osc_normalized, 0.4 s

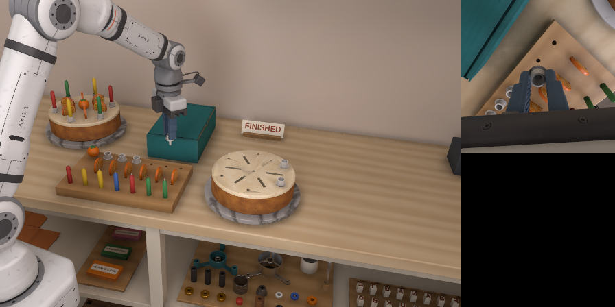R 584 -101 130, -1 1 -100, -55 -83 0, 18. Base. Camera -398 -674 752, 80 32 -52, 39 -92 4

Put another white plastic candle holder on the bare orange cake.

[0.204, -0.543, 0.117, 0.000, 0.000, 0.000, 1.00, 0.000, 0.000, 0.000]
